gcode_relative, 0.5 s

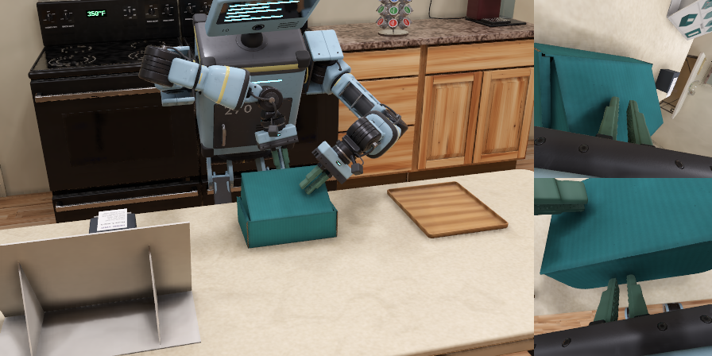R 466 20 884, 17 15 -97, 2 -99 -15, 13. L 586 57 878, 1 -76 -65, 0 -65 76, 13. Base. Camera 2013 -328 1559, -90 17 -40, 20 98 -3

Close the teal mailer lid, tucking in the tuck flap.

T1 G91 G1 X14.1 Y0.6 Z-21.5 A0.0 B0.0 C0.0 S13.5
T2 G91 G1 X-2.8 Y0.9 Z-5.3 A0.0 B0.0 C0.0 S13.6
